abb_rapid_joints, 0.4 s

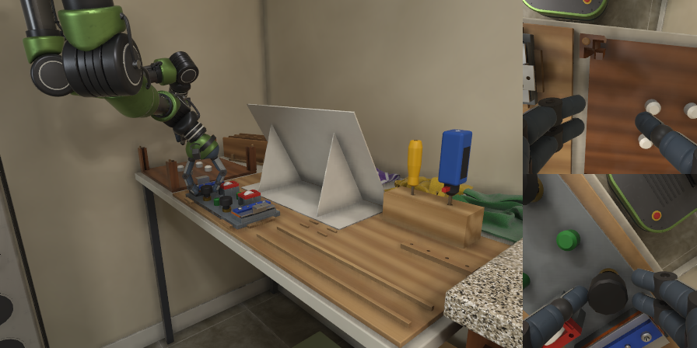R joints -51 5 74 -40 -77 -88, 386 49 59, -1 0 -100, -84 54 1, 37, tips 0 -27 145, 12 27 147, -12 27 147. L joints -1 -6 103 -40 -97 -94, 425 283 166, 0 0 -100, 0 100 0, 44, tips 0 31 146, 12 -30 146, -12 -30 147. Torso joints 837. Base. Camera -18 -831 366, 54 80 -28, 82 -57 -5
T_ROB_R: MoveAbsJ [-51.2,4.5,74.0,-40.4,-77.5,-87.7], vmax, fine, tool0;
T_ROB_R: g_MoveTo 37.2;
T_ROB_R: Set_thumb [0.0,-27.4,145.1];
T_ROB_R: Set_index [11.5,27.1,147.1];
T_ROB_R: Set_middle [-11.5,26.8,146.8];
T_ROB_L: MoveAbsJ [-1.3,-5.7,103.4,-40.1,-96.8,-93.7], vmax, fine, tool0;
T_ROB_L: g_MoveTo 43.8;
T_ROB_L: Set_thumb [0.0,31.2,145.5];
T_ROB_L: Set_index [11.5,-29.6,146.3];
T_ROB_L: Set_middle [-11.5,-29.8,146.8];
Set_torso [837.2];
Set_base [0.0,0.0,0.0];

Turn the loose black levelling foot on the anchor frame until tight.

T_ROB_R: MoveAbsJ [-45.6,-3.9,83.4,-22.7,-44.6,-144.2], vmax, fine, tool0;
T_ROB_R: g_MoveTo 37.3;
T_ROB_R: Set_index [11.5,27.3,147.0];
T_ROB_R: Set_middle [-11.5,26.9,146.8];
T_ROB_L: g_MoveTo 44.2;
T_ROB_L: Set_thumb [0.0,32.1,145.5];
T_ROB_L: Set_index [11.5,-29.4,146.2];
T_ROB_L: Set_middle [-11.5,-29.9,146.8];
Set_base [0.0,-0.1,0.0];
